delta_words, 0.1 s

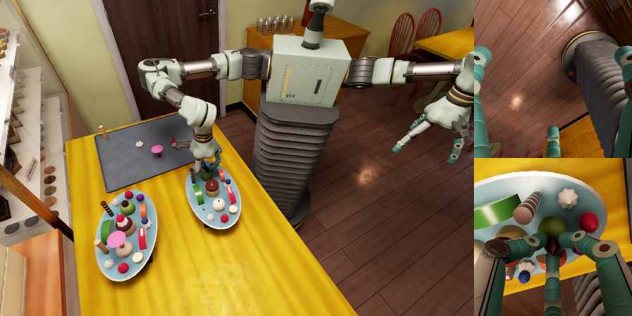R -86 653 543, 0 100 -1, 41 1 91, 17, tips 0 -16 146, 14 8 146, -14 8 146. L 555 455 489, 0 100 0, -97 0 -25, 142, tips 0 82 147, 71 -41 147, -71 -41 147. Base. Camera 766, 3 74 67, 100 -4 0

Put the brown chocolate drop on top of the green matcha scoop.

R down 10 tipaway 0 close 15t500507497i491495496m508495496 L right 0 B500500500
